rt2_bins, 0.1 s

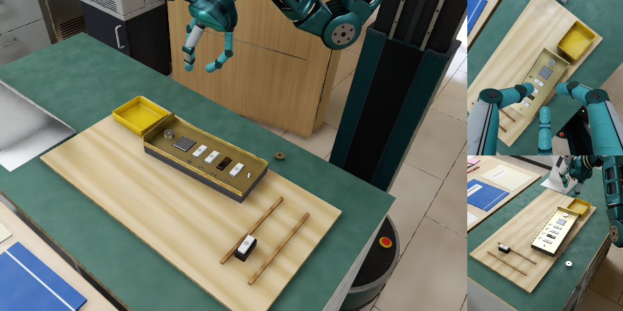R 464 -284 1118, 26 -19 -95, -96 -17 -23, 40, tips 0 -29 153, 24 14 152, -25 14 153. Base. Camera 1028 234 1591, -58 -42 -70, -62 78 4

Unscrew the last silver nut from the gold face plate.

0 135 118 126 136 138 123 186 128 128 128 128 128 128 128 128 128 128 128 128
